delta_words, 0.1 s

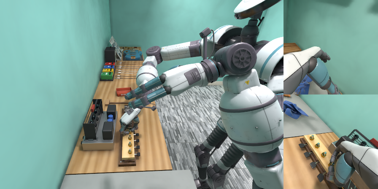R -55 689 748, 1 100 0, -86 1 -51, 3, tips 24 41 133, 29 74 136, 9 54 80. L 20 232 438, -70 56 44, 56 5 83, 119, tips 21 14 152, 30 -130 154, 6 -130 154. Base. Camera 738, 1 49 87, 100 -3 0

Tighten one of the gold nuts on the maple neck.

R right 1 down 1 away 1 cw 7 close 3t502517492i501484491m500502499 L right 0 B500500500
